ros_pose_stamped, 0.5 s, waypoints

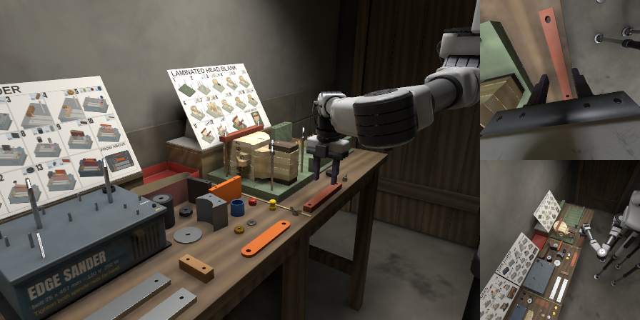R 537 83 869, 0 0 -100, -100 -4 0, 45. Base. Camera 114 919 1248, 64 -70 -33, -74 -67 -2
pose: {position: {x: 0.5373, y: 0.0830, z: 0.8685}, orientation: {x: -0.722, y: 0.692, z: -0.002, w: 0.001}}
gripper: {position: 0.0451}
base: {forward: 0.0000, left: 0.0000, turn_left: 0.000}

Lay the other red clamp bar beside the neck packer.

pose: {position: {x: 0.5379, y: 0.0845, z: 0.8141}, orientation: {x: -0.724, y: 0.690, z: -0.002, w: 0.001}}
base: {forward: 0.0001, left: -0.0001, turn_left: 0.000}
